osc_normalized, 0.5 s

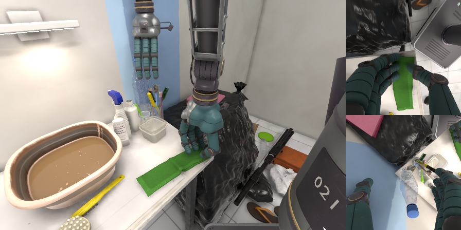R 567 -687 282, 0 0 -100, 0 100 0, 202, tips 0 -119 232, 37 116 235, 0 116 235, -37 116 235. L 344 -339 31, 2 -2 -100, -54 84 -3, 22, tips 0 26 231, 37 -24 234, 0 -24 234, -37 -24 234. Camera 425 146 519, 4 -84 -54, -100 -2 -4

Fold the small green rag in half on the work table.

[0.000, 0.000, 0.000, 0.000, 0.000, 0.000, -1.00, 0.000, 0.000, 0.000, 0.000, 0.000, 0.000, 0.000, 0.000, 0.000, 0.000, 0.000, 0.000, 0.001, -0.002, -0.001, 0.000, 0.000, 0.000, 1.00, 0.000, -0.137, -0.054, 0.000, 0.074, -0.025, 0.000, 0.074, -0.025, 0.000, 0.076, -0.024]
